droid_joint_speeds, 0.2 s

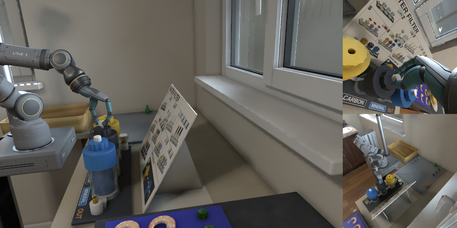R joints -43 -43 -62 129 -62 45 21, 363 -217 201, -4 -19 -98, 97 -26 1, 13, tips 12 26 104, 18 53 105, 3 51 106. Torso joints 502. Base. Camera 484 -1009 449, 12 95 -29, 99 -14 -5

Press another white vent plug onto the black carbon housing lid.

[0.01, 0.03, -0.06, 0.05, -0.04, -0.09, 0.03, 1.00, 0.000, 0.000, 0.000, 0.000, 0.000, 0.000, 0.000, 0.000, 0.000, 0.000, 0.000, 0.000, 0.00]
